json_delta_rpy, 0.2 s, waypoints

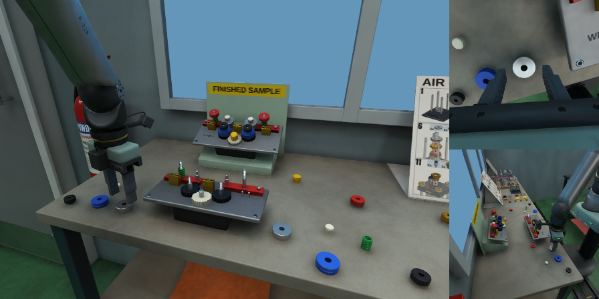R 469 225 43, 0 0 -100, -26 -97 0, 51. Base. Camera 92 -137 345, 87 29 -39, 31 -95 -1

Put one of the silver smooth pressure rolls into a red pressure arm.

{"arm": {"position": {"x": -0.3, "y": -0.1, "z": -20.4}}, "base": {"forward": 0.0, "left": -0.1, "turn_left": 0.0}}
